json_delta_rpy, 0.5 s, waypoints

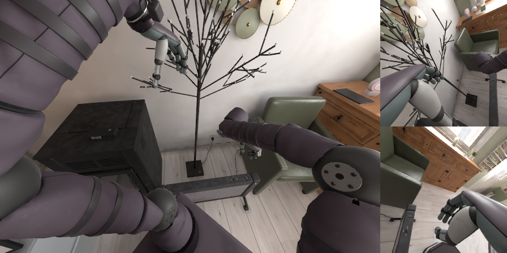R 544 55 894, 0 0 -100, 29 -96 0, 17, tips 15 26 139, 21 58 140, 4 58 140, -13 59 136, -27 61 121. L 332 361 1300, 0 0 -100, -100 0 0, 114, tips 15 24 137, 21 -109 141, 4 -109 140, -13 -110 136, -28 -111 118. Camera 48 63 1479, 56 43 -71, 61 -79 0

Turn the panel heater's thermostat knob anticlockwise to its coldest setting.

{"right": {"position": {"x": 31.3, "y": -14.5, "z": -206.4}, "rotation": {"roll": 0.0, "pitch": 0.0, "yaw": -26.6}, "grip": 0.16, "thumb": {"thumb_x": 0.1, "thumb_y": -1.2, "thumb_z": 0.3}, "index": {"index_x": 0.0, "index_y": 0.6, "index_z": 0.2}, "middle": {"middle_x": 0.0, "middle_y": 0.3, "middle_z": 0.9}, "ring": {"ring_x": 0.0, "ring_y": -0.1, "ring_z": 0.0}}, "left": {"position": {"x": 0.0, "y": -0.1, "z": 0.0}}}
